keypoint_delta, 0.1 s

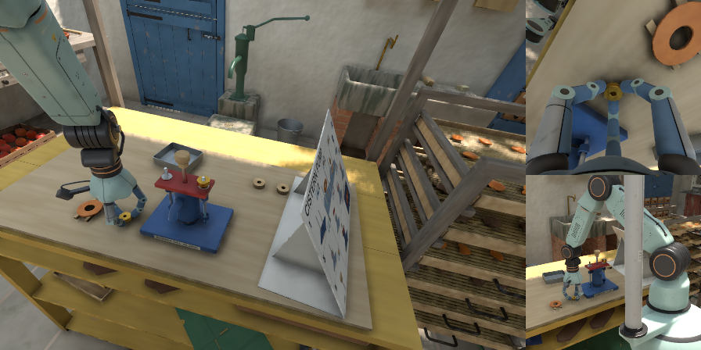R -299 519 419, 0 100 -1, -5 1 100, 25, tips 0 -21 145, 17 10 145, -18 10 145. Base. Camera 547, 7 63 77, 99 -11 0

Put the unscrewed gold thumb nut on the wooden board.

R500499500500501496500501505t500497500i502501500m498501500 B500500500
